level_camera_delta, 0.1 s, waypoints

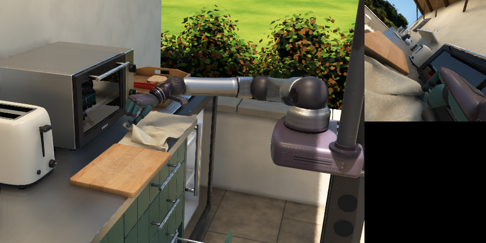R -165 579 1514, -51 79 -33, -50 -59 -63, 0, tips 12 35 125, 17 49 125, 6 45 63, -10 43 55, -22 42 51. Camera 1535, 1 35 94, 100 -3 0

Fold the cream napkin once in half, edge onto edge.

R504509518510497493500t504514496i502489496m500499501r500500500l501500500
